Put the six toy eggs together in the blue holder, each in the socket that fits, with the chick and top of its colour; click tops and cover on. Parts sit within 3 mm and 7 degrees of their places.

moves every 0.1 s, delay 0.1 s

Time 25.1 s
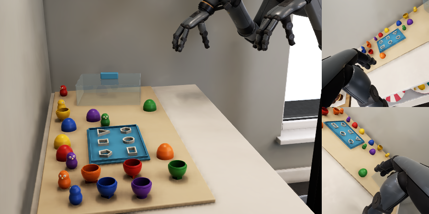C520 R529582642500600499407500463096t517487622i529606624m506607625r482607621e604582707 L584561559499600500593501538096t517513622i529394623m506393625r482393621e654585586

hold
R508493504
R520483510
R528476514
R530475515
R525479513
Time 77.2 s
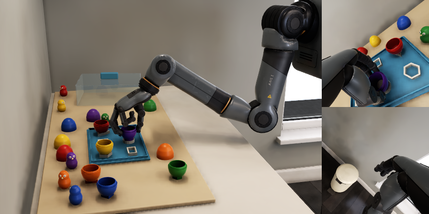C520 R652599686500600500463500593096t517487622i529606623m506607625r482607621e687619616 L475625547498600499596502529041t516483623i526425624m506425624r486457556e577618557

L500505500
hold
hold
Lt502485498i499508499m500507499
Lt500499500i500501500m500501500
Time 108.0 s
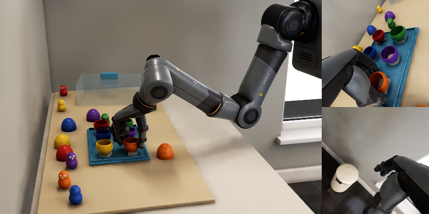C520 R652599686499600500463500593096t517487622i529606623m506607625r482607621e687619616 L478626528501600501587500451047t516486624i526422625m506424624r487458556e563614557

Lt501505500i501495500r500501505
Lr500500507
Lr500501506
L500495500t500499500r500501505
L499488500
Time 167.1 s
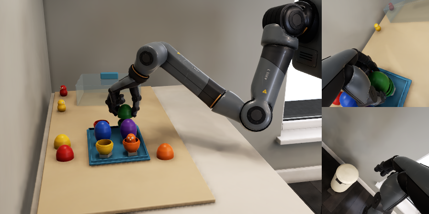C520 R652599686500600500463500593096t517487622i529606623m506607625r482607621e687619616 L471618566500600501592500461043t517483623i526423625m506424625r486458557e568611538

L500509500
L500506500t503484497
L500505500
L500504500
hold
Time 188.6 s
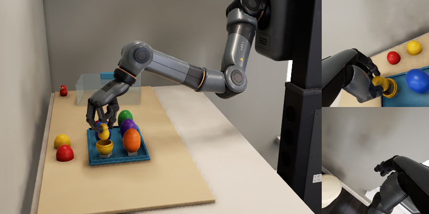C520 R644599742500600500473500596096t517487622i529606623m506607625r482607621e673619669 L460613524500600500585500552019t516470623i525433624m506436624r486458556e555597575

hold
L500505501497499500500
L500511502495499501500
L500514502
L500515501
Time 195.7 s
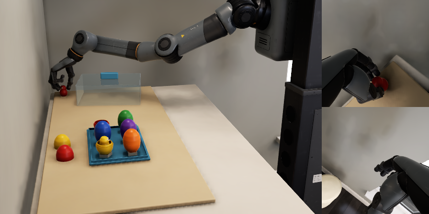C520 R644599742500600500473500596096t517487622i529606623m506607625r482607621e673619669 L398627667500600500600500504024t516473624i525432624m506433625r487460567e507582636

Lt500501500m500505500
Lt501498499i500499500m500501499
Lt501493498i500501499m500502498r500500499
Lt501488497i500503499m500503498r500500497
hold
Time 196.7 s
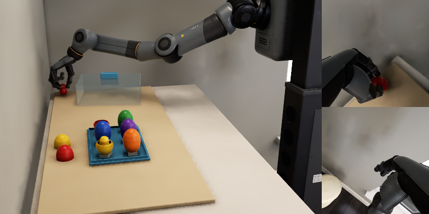C520 R644599742500600500473500596096t517487622i529606623m506607625r482607621e673619669 L398623667500600500600500504020t516471623i525433624m506435624r487460561e507582636

L508469486r500500497
L512468476500499500500
L517471467500497500500
L521475461500496499500r500499498
L522480458500496499500
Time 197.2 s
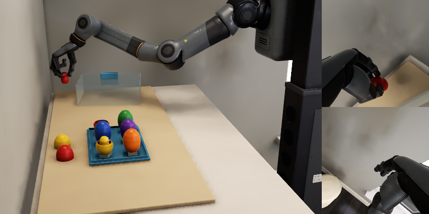C520 R644599742500600500473500596096t517487622i529606623m506607625r482607621e673619669 L405609654499600500600501507020t517471623i525433624m506435624r487460558e509586625

L523484457500496499500
L523487455500496499500r500498499
L524490454500495499500
L524493454500495499500
L524495454500496499500e519509475
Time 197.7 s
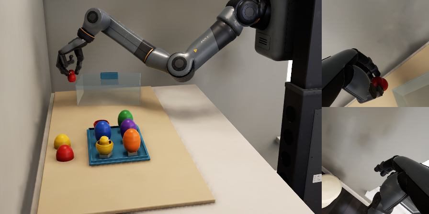C520 R644599742500600500473500596096t517487622i529606623m506607625r482607621e673619669 L417601630499600500599501515020t517471623i525433624m506435624r486457556e517593610

L524497454500496499500e520509475
L524499453499495499500
L524501453499495499500
L524502454500496500500
L524503454500496500500
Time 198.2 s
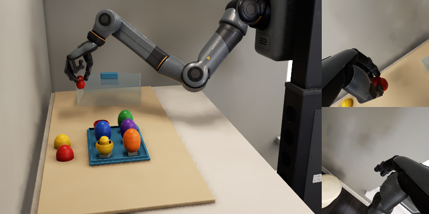C520 R644599742500600500473500596096t517487622i529606623m506607625r482607621e673619669 L430600604500600500597500523020t517471623i525433624m506435624r486457556e528599598

L524504454500495499500
L524506455500495499500
L524508455500496500500
L524509455500496500500
L522512457499496499500
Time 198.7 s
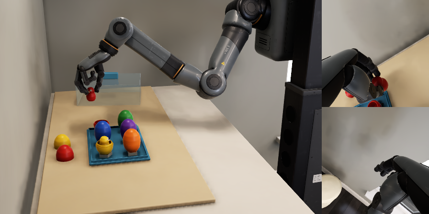C520 R644599742500600500473500596096t517487622i529606623m506607625r482607621e673619669 L444603579499600500595501531020t517471623i525433624m506435624r486457556e541603590

L520515462499496499500
L515517471500496500500
L509518483500497500500
L505515491
L502507497
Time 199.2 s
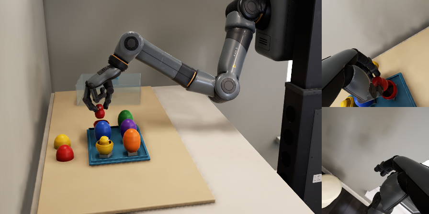C520 R644599742500600500473500596096t517487622i529606623m506607625r482607621e673619669 L452612563500600500593500537020t517471623i525433624m506435624r486457556e551605587

hold
L500500500
hold
L501503501500500501500
L502508502499500503500
L502512503498500503500
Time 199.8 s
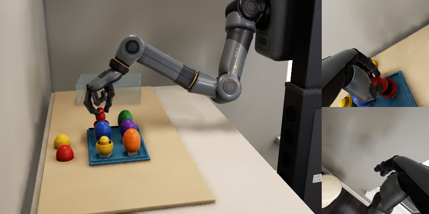C520 R644599742500600500473500596096t517487622i529606623m506607625r482607621e673619669 L452615563498600499593502537020t517471623i525433624m506435624r486457556e554607588

L502514502
L501513501
L500511500
L500507500
hold
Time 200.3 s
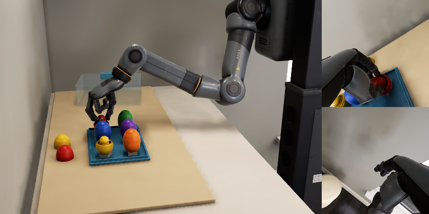C520 R644599742500600500473500596096t517487622i529606623m506607625r482607621e673619669 L453621563497600498593504537020t517471623i525433624m506435624r486457556e557609590

L500500500
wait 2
L500499500t500496499i500502499m500502499
L500498500t500501500i500501500m500501500
Li500499500m500499500
Lt500501500i500498500m500498500
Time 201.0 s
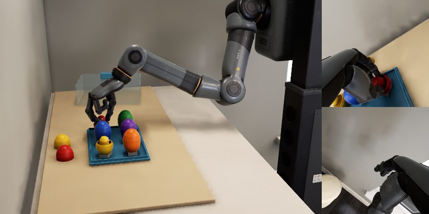C520 R644599742500600500473500596096t517487622i529606623m506607625r482607621e673619669 L452621563497600498593504537021t517472623i525433624m506435624r486457556e557609590

Lt500502500i500497500m500497500
Lt500503500i500497500m500497500
Lt500509500i501491500m500491500r500502504
L500498500t500514500i501487500m500486500r500503506
L500491500t500514500i501487500m500486500r500502507
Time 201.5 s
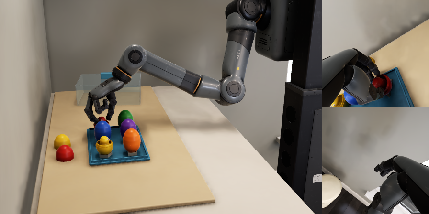C520 R644599742500600500473500596096t517487622i529606623m506607625r482607621e673619669 L452621563497600498593504537030t516476623i526429624m506431625r486457557e557609590

L499483499i501493500r500501506e496494492
L492479494501498499500r500500505
L482479487501497498500
L472485480501496498500
L466492476501494498500
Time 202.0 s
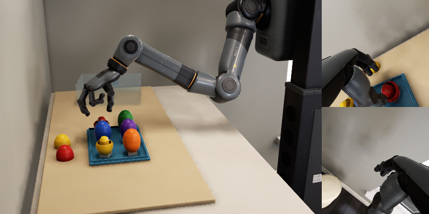C520 R644599742499600500473500596096t517487622i529606623m506607625r482607621e673619669 L447611559499600499592502540056t516490623i527417624m506417625r487460566e546602585

L463498474501494499500
L464503474500494501500
L469509476499494501500
L474515480499495501500
L483518487499496501500
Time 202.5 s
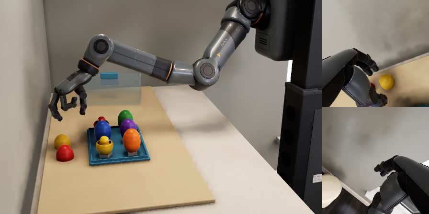C520 R644599742499600500473500596096t517487622i529606623m506607625r482607621e673619669 L430612547501600501587499549056t516490623i527417624m506417625r487460566e532591583

L491518493499497501500
L496511497
hold
hold
hold
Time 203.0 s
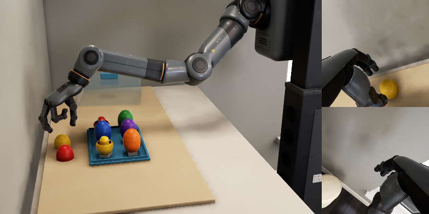C520 R644599742500600500473500596096t517487622i529606623m506607625r482607621e673619669 L424619543500600500585500553056t516490623i527417624m506417625r487460566e528588585

L500511500
L500522501
L500526501
L500524500
L500519500
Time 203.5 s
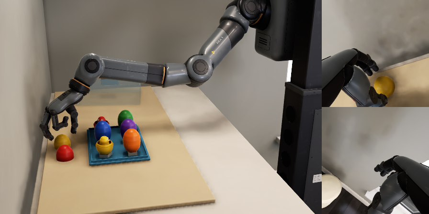C520 R644599742500600500473500596096t517487622i529606623m506607625r482607621e673619669 L424626544500600500585500553056t516490623i527417624m506417625r487460566e529590586

L500513500
L500506500
hold
hold
hold
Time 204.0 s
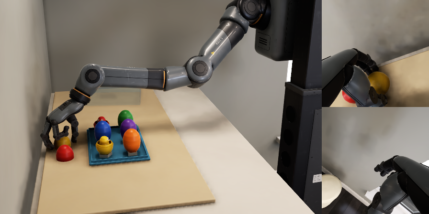C520 R644599742500600500473500596096t517487622i529606623m506607625r482607621e673619669 L424632544500600500585500553056t516490623i527417624m506417625r487460566e529591587

Lt500494500i499505500m500505500
hold
Lt500494500i500505500m500505500
Lt500496500i500505500m500505500
Lt500501500i500500501m500505500
Lm500502500
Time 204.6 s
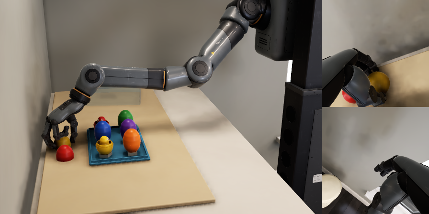C520 R644599742500600500473500596096t517487622i529606623m506607625r482607621e673619669 L424632544500600500585500553046t516485624i526422624m506423625r487460566e529591587

Lt501494500i500502500
Lt501487499i500506499m500503499r500500497
Lt502482497i499508498m500506498
Lm500507498
L500499500t501484497i499509499m500508498r500500497
L500498500
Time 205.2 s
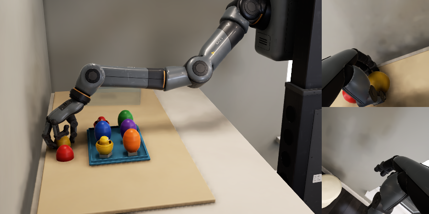C520 R644599742500600500473500596096t517487622i529606623m506607625r482607621e673619669 L424632544500600500585500553043t517483623i526423624m506424624r487459564e529591587

L500493500m500508498r500500497
L501485500r500500497
L504477498
L509471496r500499497
L516468492
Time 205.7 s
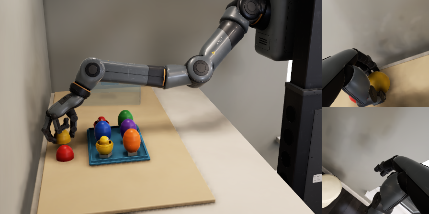C520 R644599742500600500473500596096t517487622i529606623m506607625r482607621e673619669 L425626543500600500585500553043t516483623i526423625m506424624r487459560e529591586

L523468487
L530473483r500499499
L535479481
L538486479
L539492479
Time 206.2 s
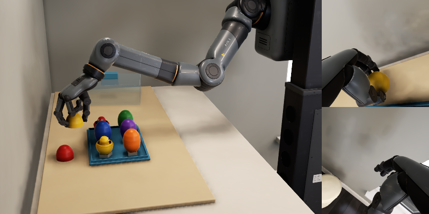C520 R644599742500600500473500596096t517487622i529606623m506607625r482607621e673619669 L439611536499600500585501553043t516483623i526423625m506424624r487458557e538592579

L538498480
L534505482
L526510485
L516514491
L508513496
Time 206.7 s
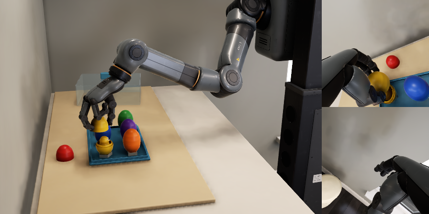C520 R644599742500600500473500596096t517487622i529606623m506607625r482607621e673619669 L457611525500600500585501553043t516483623i526423625m506424624r487458557e551597576

hold
hold
L500500500
hold
L500503500
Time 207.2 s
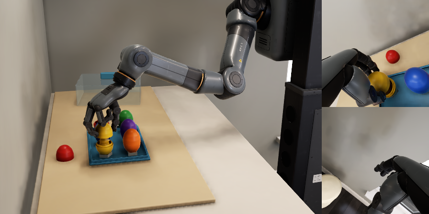C520 R644599742500600500473500596096t517487622i529606623m506607625r482607621e673619669 L459615524500600500585500553043t516483623i526423625m506424624r487458557e553598577

L500508500
L500511501501500500500
L500511501
L501510500
L501508499
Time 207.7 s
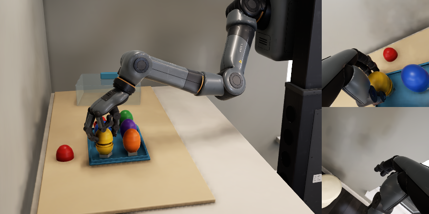C520 R644599742500600500473500596096t517487622i529606623m506607625r482607621e673619669 L459619525500600501585500553043t516483623i526423625m506424624r487458557e554599578

L500505499
L500504500
hold
L501502500
hold
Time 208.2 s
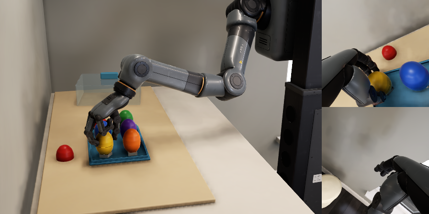C520 R644599742499600500473500596096t517487622i529606623m506607625r482607621e673619669 L459621525500600501585500553043t516483623i526423625m506424624r487458557e554600578

L500501500
L500501500500500500500
L500503500t502474494i499514498m500513497
L500505500t504464489i498519496m500518495
L500508500t504463488i498520495m500518494
L500511500t505462488i498520495m500519494
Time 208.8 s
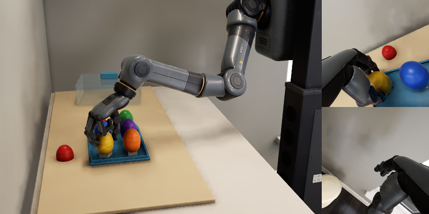C520 R644599742499600500473500596096t517487622i529606623m506607625r482607621e673619669 L459622525499600500585500553041t516482623i526424625m506425624r487458557e554600579

L500515500
L500518500r500499499
L500518500
L500518499
hold
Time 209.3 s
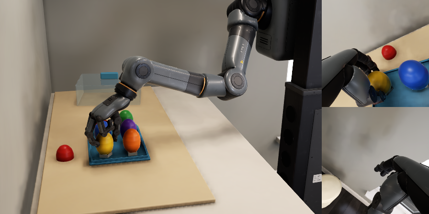C520 R645599742499600500473500596096t517487622i529606623m506607625r482607621e673619668 L459622525498600499585502553041t516482623i526424624m506425624r486457556e555600579

hold
L500508500t503471492i499515497m500514496
L500501500t501490498i500505499m500505499
L500500499t500501500i500499500m500499500
Lt500501500
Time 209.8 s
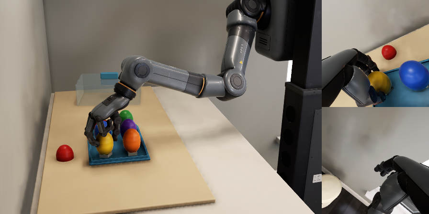C520 R644599742500600500473500596096t517487622i529606623m506607625r482607621e673619669 L459622524500600500585500553043t516483623i526423624m506425624r486457556e555600579

Lt500501500i500498500m500498500
L500501501t500501500i500498500m500498500
Lt500506500i501495500m500494500r500501502
L499499500t501507500i501492500m500492500r500502505
L500490500t501505500i500495500m500494500r500503506
